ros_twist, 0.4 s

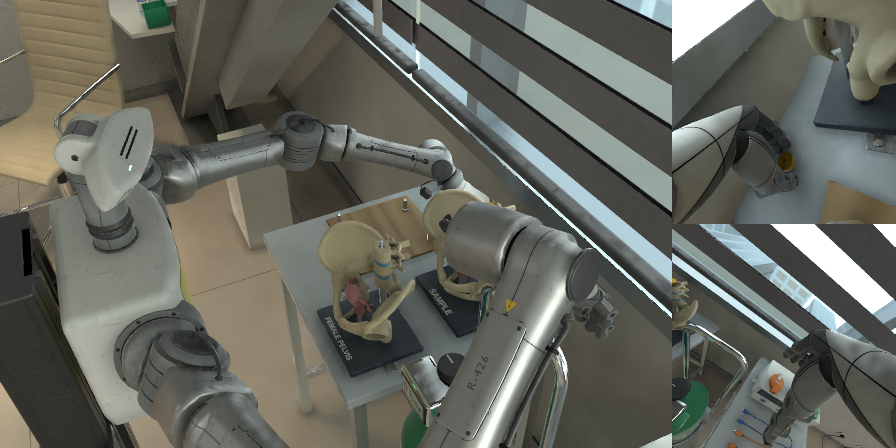R 531 -418 464, 0 0 -100, 100 0 0, 104, tips 9 -10 133, 25 112 135, 7 113 135, -11 113 131. L 841 227 8, 0 0 -100, -73 68 0, 40, tips 14 -23 134, 25 -78 135, 7 -79 135, -11 -43 71. Base. Camera 120 -849 1117, 25 73 -64, 93 -37 -7

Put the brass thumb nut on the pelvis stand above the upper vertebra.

right_twist: {linear: {x: 0.000, y: 0.000, z: 0.000}, angular: {x: 0.00, y: 0.00, z: 0.00}}
right_gripper: {position: 0.104}
right_thumb: {thumb_x: 0.000, thumb_y: 0.000, thumb_z: 0.000}
right_index: {index_x: 0.000, index_y: 0.000, index_z: 0.000}
right_middle: {middle_x: 0.000, middle_y: 0.000, middle_z: 0.000}
right_ring: {ring_x: 0.000, ring_y: 0.000, ring_z: 0.000}
left_twist: {linear: {x: 0.000, y: 0.000, z: 0.000}, angular: {x: 0.00, y: 0.00, z: 0.00}}
left_gripper: {position: 0.022}
left_thumb: {thumb_x: 0.004, thumb_y: -0.025, thumb_z: 0.000}
left_index: {index_x: 0.000, index_y: 0.023, index_z: 0.000}
left_middle: {middle_x: 0.000, middle_y: 0.024, middle_z: 0.000}
left_ring: {ring_x: 0.000, ring_y: 0.000, ring_z: 0.000}
cmd_vel: {linear: {x: 0.000, y: 0.000}, angular: {z: 0.000}}
